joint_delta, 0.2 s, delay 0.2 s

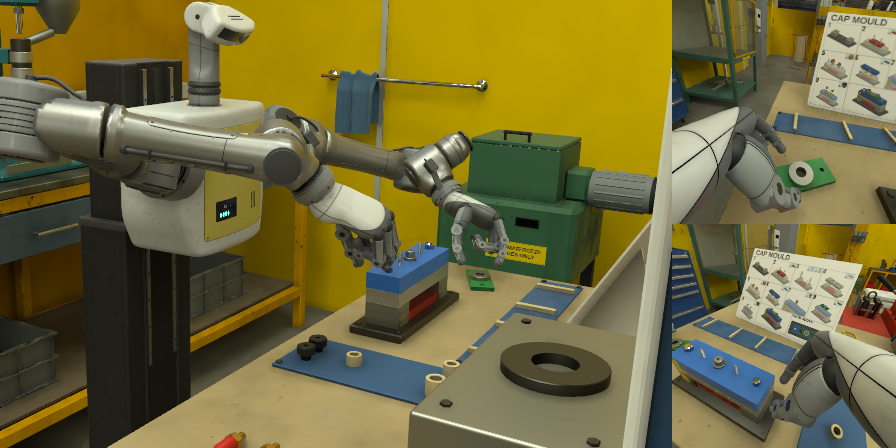R joints 84 101 -84 116 -72 37 -144, 531 -282 127, -3 46 -89, 100 5 -1, 14, tips 15 29 134, 16 72 135, 7 48 77, -11 44 70. L joints 48 59 -36 122 -134 70 -81, 602 116 39, 22 -60 -77, -94 -34 0, 34, tips 13 -16 134, 16 -85 136, 7 -47 80, -11 -43 72. Torso joints 566. Base. Camera 963 -1408 484, -39 89 -24, 91 41 3

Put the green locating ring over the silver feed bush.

R499571510538306621546499t500499500i500500500m500500503r500500501 L500500500499500500500499t500499500i500499500m500500501r501500500 B500500500
